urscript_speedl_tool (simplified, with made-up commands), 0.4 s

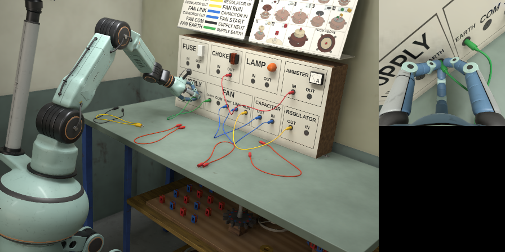R 68 538 1930, 80 48 36, -12 72 -69, 8, tips 0 -10 142, 11 5 146, -12 6 146. Base. Camera 630, 2 34 94, 100 -7 0

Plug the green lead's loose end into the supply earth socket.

speedl(in_tool([0.000, 0.010, -0.022, 0.00, -0.01, 0.03]), a=5)
rq_move(229)
set_thumb([0.000, -0.011, 0.003])
set_index([0.010, 0.005, 0.000])
set_middle([-0.010, 0.005, 0.000])
set_base([0.000, 0.000, 0.000])
